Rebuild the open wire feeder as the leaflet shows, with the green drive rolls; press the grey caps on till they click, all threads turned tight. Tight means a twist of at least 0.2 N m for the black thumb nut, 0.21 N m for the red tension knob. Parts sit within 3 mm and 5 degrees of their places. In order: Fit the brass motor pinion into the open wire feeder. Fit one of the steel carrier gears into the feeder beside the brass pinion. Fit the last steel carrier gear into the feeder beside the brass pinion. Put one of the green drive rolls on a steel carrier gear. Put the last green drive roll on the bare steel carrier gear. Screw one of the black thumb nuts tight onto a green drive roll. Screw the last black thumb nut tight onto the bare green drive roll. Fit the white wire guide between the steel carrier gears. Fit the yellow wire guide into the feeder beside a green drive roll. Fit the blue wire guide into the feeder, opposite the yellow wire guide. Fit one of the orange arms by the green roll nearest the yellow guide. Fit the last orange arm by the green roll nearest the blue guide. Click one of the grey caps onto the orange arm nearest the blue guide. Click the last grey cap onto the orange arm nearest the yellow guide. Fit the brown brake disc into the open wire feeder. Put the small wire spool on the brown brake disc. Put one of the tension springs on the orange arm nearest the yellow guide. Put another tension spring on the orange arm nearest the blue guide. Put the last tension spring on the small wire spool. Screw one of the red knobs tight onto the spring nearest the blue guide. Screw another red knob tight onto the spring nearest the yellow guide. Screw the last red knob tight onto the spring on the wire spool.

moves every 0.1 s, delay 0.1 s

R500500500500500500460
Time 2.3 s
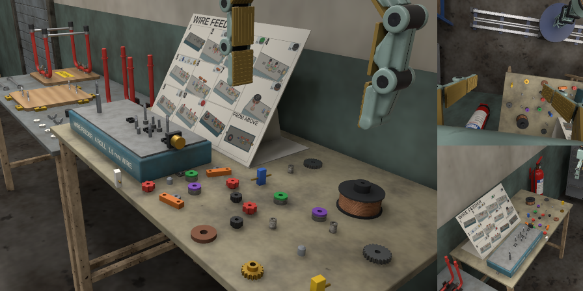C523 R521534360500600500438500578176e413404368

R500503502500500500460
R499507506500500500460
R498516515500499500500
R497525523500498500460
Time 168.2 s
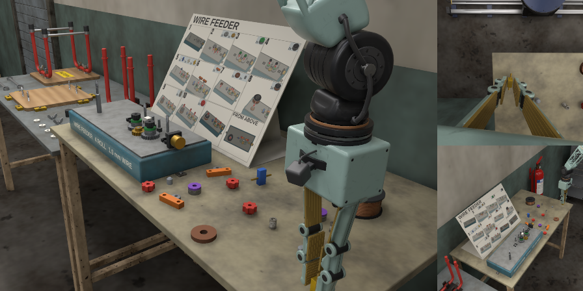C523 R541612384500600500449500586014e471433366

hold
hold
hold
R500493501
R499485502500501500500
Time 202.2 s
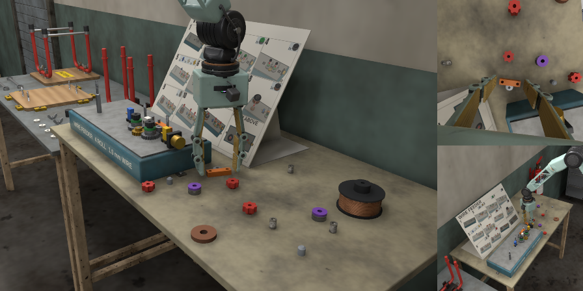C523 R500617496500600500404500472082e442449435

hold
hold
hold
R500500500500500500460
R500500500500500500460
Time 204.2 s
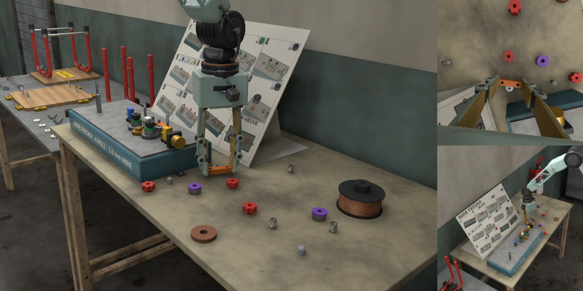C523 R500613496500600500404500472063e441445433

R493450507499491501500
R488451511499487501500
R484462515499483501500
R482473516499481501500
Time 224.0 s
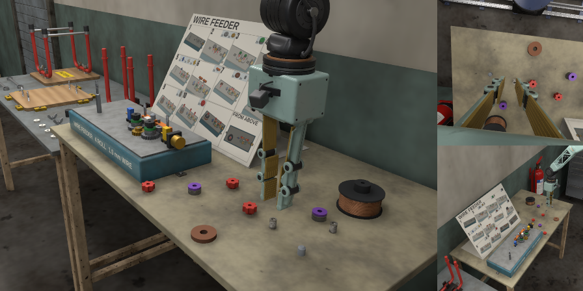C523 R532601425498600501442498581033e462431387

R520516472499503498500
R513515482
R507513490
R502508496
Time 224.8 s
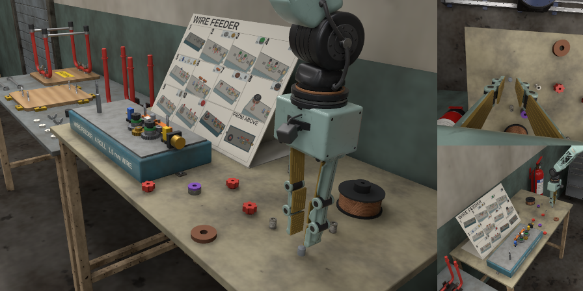C523 R540609414500600501444500583033e467436383

R500505500
R500510500
R500516500
R500518500
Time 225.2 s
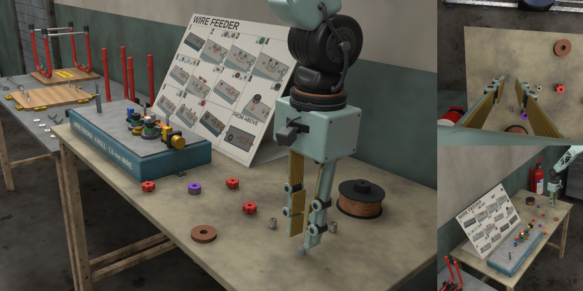C523 R540612414500600500444500583033e469438384

R500515500
R500510500
R499504500
hold
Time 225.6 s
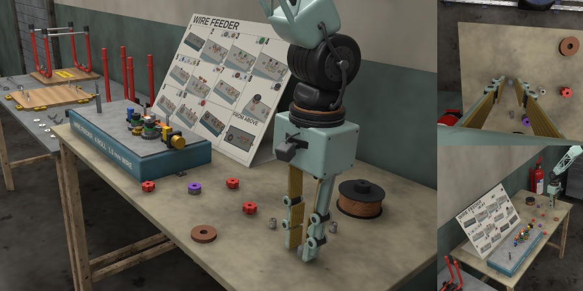C523 R540617414500600500444500583033e471441385

hold
hold
R501500500500501500467
hold
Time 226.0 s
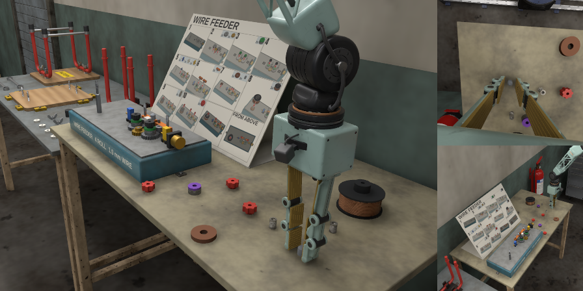C523 R540617414500600500445500583033e471441385

hold
hold
hold
hold
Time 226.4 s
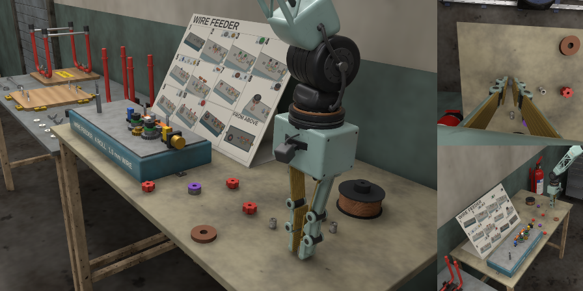C523 R540617414500600500445500583014e471441385

hold
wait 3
R499493501
R498485503
R493473510
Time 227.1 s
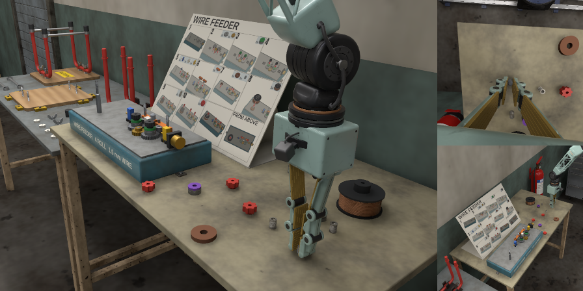C523 R539614414500600501445500583014e469439385

R487468519
R479467531
R473474540
R469482544
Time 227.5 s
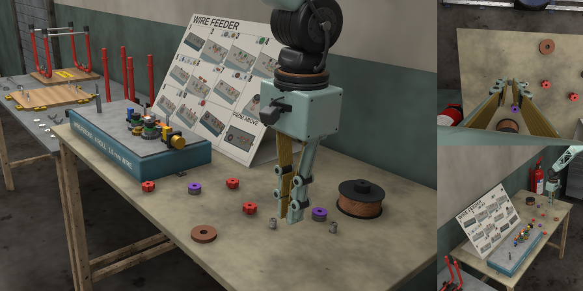C523 R531601426501600500445500584014e459430390

R468486546
R468489547
R468490547
R468490547
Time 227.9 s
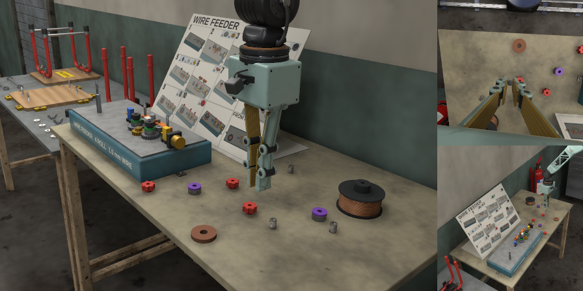C523 R517596445501600499445501584014e449426401

R468489547
R468490547
R468490547
R468490547
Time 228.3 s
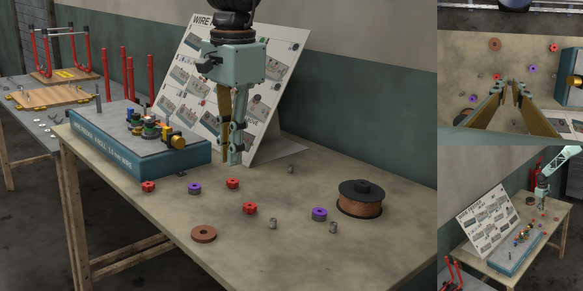C523 R501591467501600499445501583014e439423411

R468490546
R468490547
R468490547
R468490547
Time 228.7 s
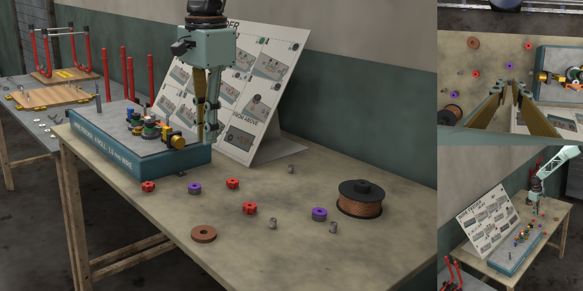C523 R487587486501600499445501584014e429423421

R468489547
R468490546
R468490546501500501500
R468491547
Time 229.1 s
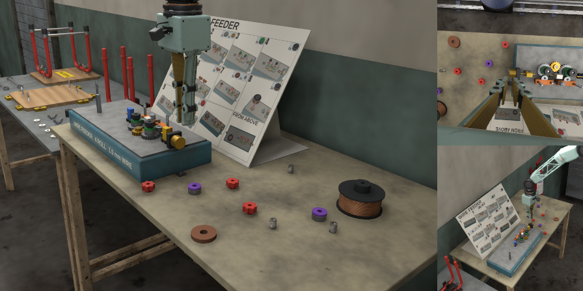C523 R475583503501600499445501584014e419424430

R468492547
R469496545
R472501542
R478509533
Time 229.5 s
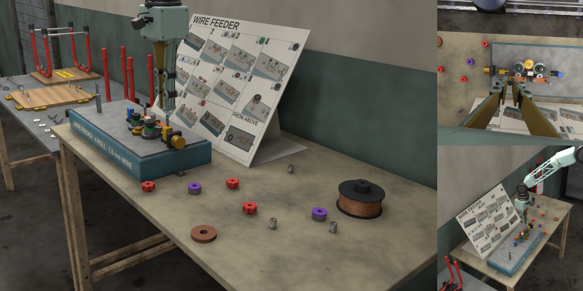C523 R460581524500600499445501583014e411428440

R484516523
R492516512
R497513504
R500506500
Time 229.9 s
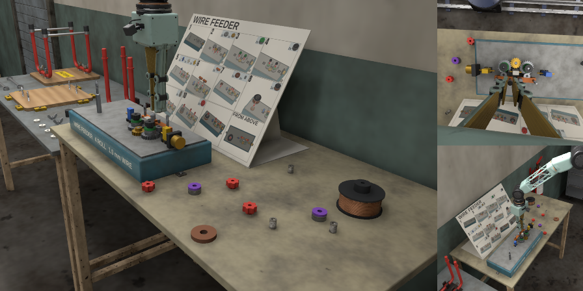C523 R457587528500600500445500583014e410433446

hold
hold
hold
R500504499
R500508499
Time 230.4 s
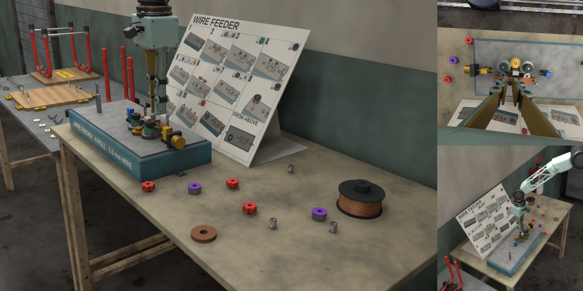C523 R457587529500600500445500583014e410433445

R500510500
R500509500
R500509500
R500510500
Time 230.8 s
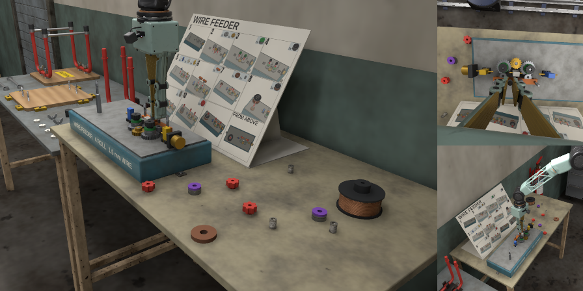C523 R457591528500600500445500583014e411435447

R500508500
R500506500
hold
R500504500
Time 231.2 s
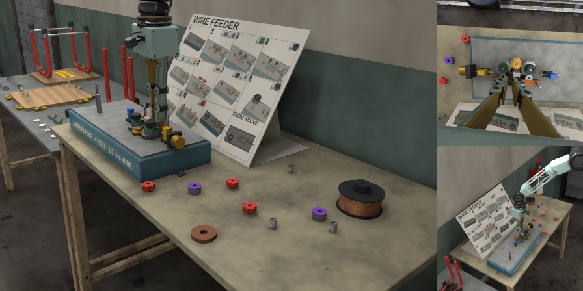C523 R457593528500600500445500583014e411436447

R500501500
R500498500
R500497500
hold
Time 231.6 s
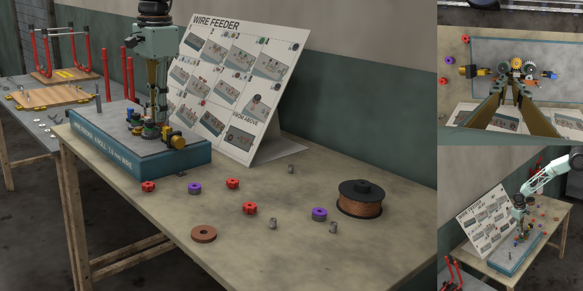C523 R457593528500600500445500583014e411436447

hold
R500497500500500500510
R500497500500500500507
hold
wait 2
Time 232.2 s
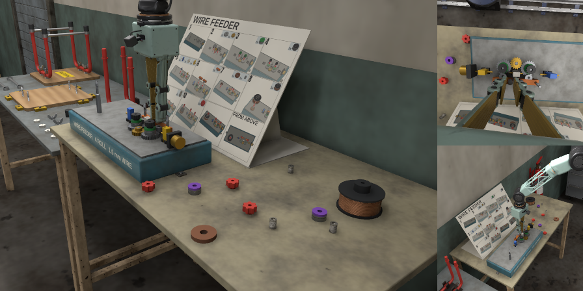C523 R457592528500600500445500583021e411436447

R500500500
R500496500
R500490499
R501480495
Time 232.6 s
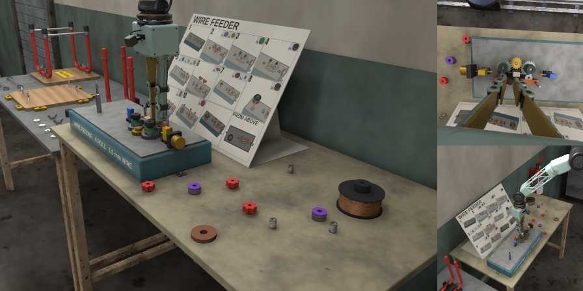C523 R457591528500600500445500583021e411435446

R504469490
R508466479
R512472464
R515486454
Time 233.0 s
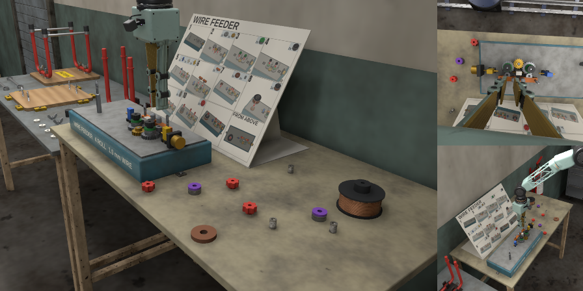C523 R459579522500600501445500583021e410425437

R517498449
R517508449499500500540
R517513448498500500540
R517515449498500500540
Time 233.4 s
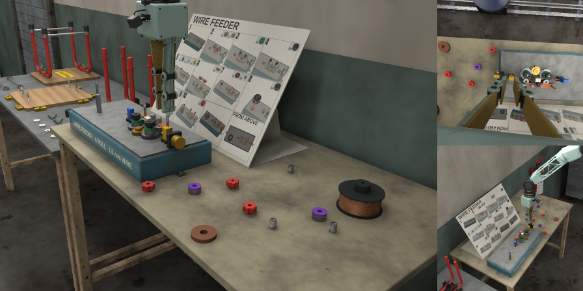C523 R468580498500600501445499583022e415417426

R517517450498500500540
R516517450498500500536
R516517450
R517517450
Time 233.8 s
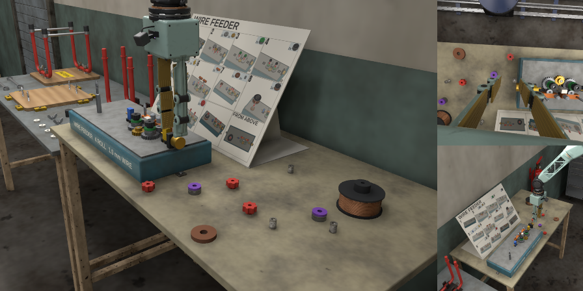C523 R474586480500600501445499583069e422415417

R517517449499500500500
R516517450
R516516450
R517516451
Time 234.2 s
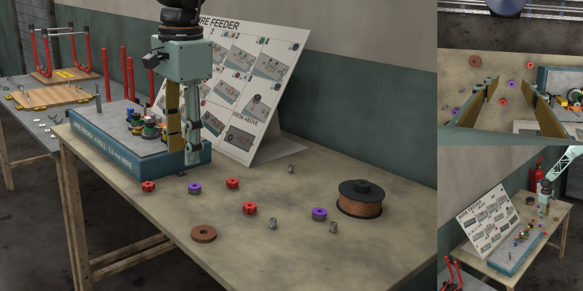C523 R483594456500600501445499583070e431415408

R517516450
R516517451
R514518454
R512519462
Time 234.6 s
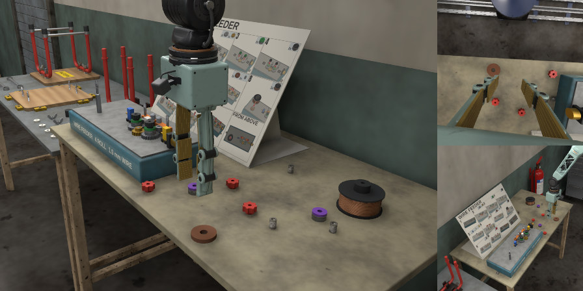C523 R489600438499600501445498583070e440416399

R510519471
R506516481
R503512491
R501507497
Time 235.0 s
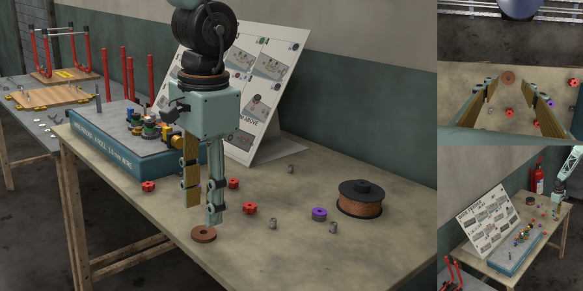C523 R493608427499600501445499583070e446420396

R500504500
hold
hold
hold
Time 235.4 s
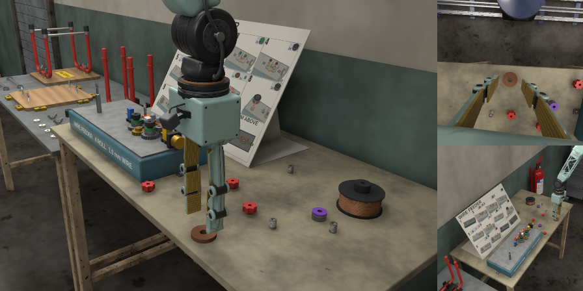C523 R493609427500600500445500583070e446421397

R500504500
R500509500
R500515500
R500517500
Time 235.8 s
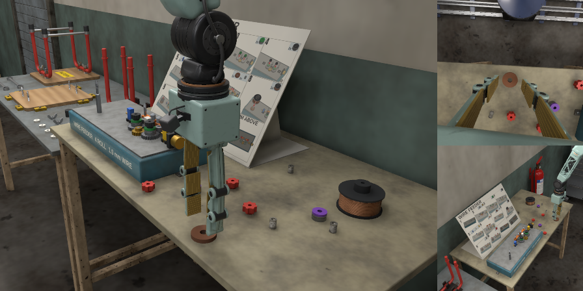C523 R493613427500600500445500583070e448423398

R500514500
R500509500
R500503500
hold
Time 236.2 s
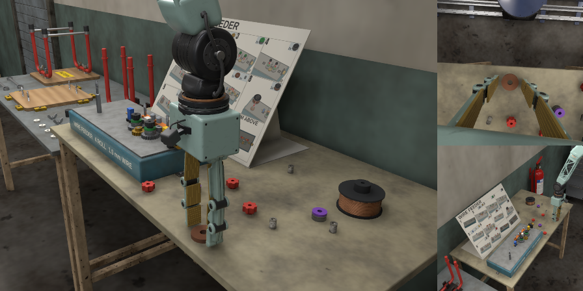C523 R493617427500600500445500583070e450426399

hold
R500500500
R500501500500500500460
R500500500500500500460
R500500500500500500460
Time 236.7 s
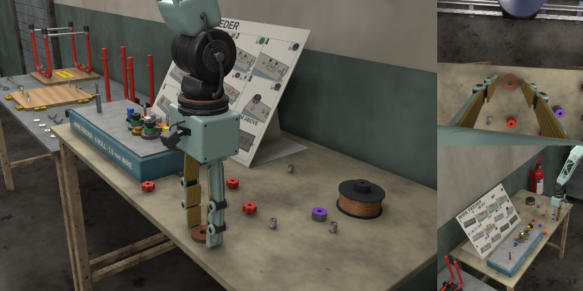C523 R493617427500600500445500583058e450426399

R500500500500500500460
R500500500500500500490
R500500500500500500490
R500500500500500500490
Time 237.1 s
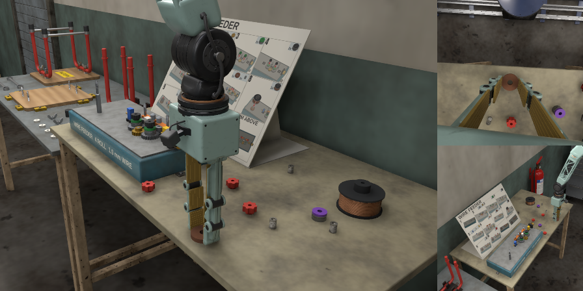C523 R493617427500600500445500583047e450426399

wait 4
R500494500
R499485502
R497472506
R493463511
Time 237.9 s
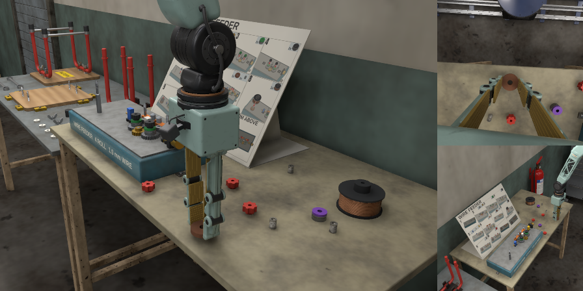C523 R493611428501600500445500583047e446422398

R487459520
R482461529
R478468538
R475474543
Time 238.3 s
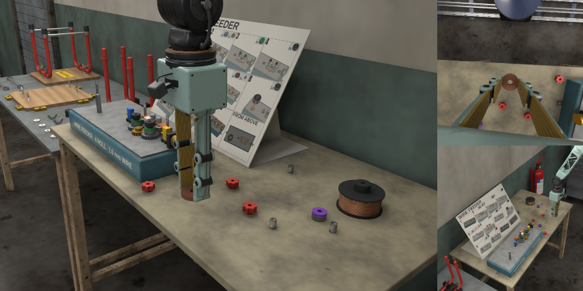C523 R485595439501600500445501583047e433412400

R473482545
R472486547
R471489548
R471491548
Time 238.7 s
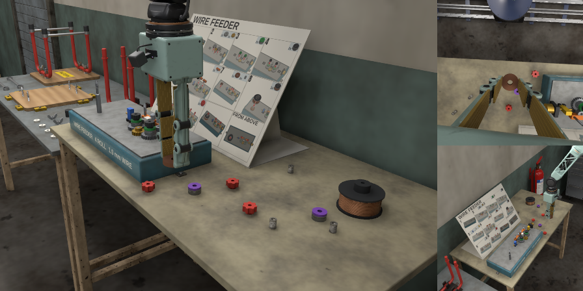C523 R473588458501600499445502583047e422409408

R471492547
R471491548
R471491548
R471491548
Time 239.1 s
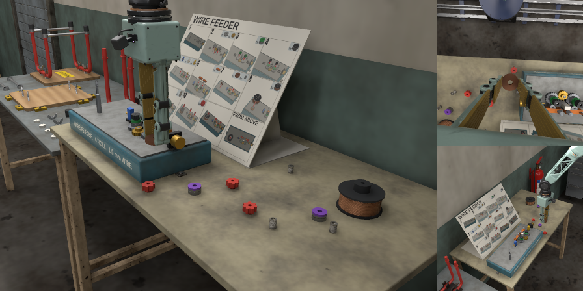C523 R461583478501600499445502583047e412410418

R472492547
R472491547
R471491548
R471491548
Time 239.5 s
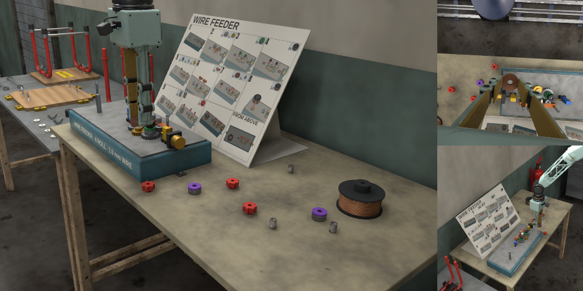C523 R448579498501600499445501583047e404412427

R471491548
R472491548
R472491548
R472491548
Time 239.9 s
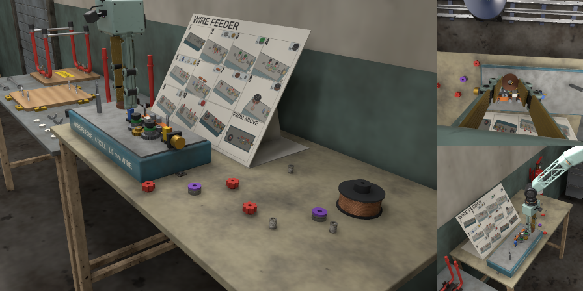C523 R436575518500600499445501583047e396416436

R471491548
R471491547
R471491547
R472492548
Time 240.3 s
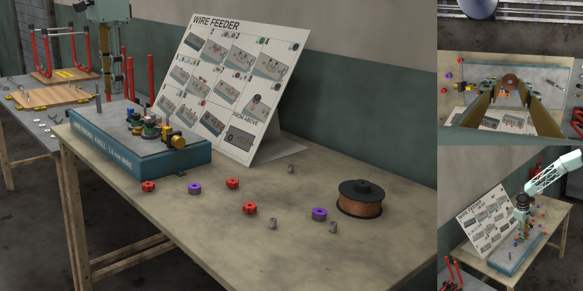C523 R421571540500600499445501583047e388423446

R472491548
R472492547
R473493545
R475496542
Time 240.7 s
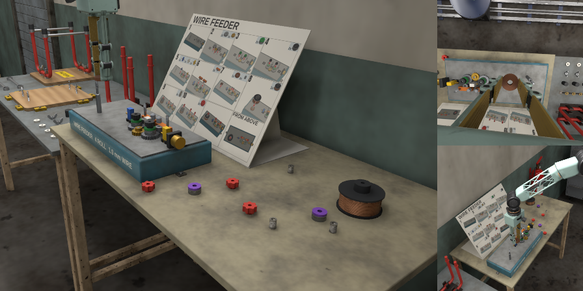C523 R411567557500600498445501583047e381432456

R479500535
R484505527
R491508517
R496509508
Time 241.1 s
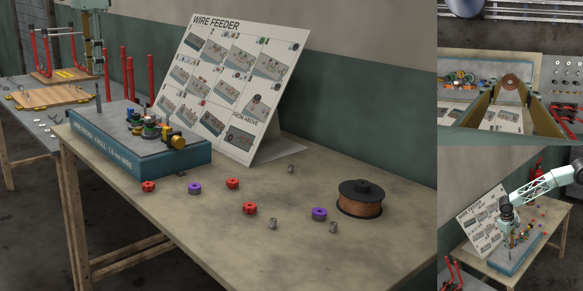C523 R403569569500600499445501583047e377440463

hold
R501502500
hold
hold
